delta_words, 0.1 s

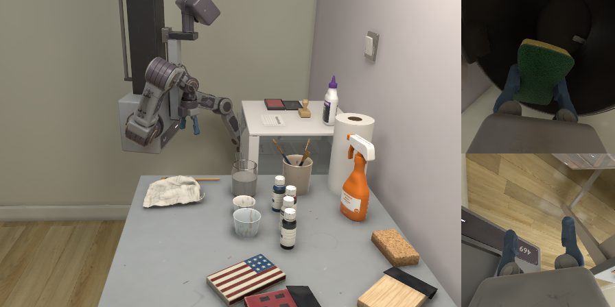R -151 576 1576, 0 100 0, 71 0 -71, 72. L 144 1029 2062, 33 94 2, -89 30 35, 51. Base. Camera 1381, 1 40 92, 100 -2 0

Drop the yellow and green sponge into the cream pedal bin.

R right 0 L right 1 down 5 near 1 tipaway 0 open 21 B500500500
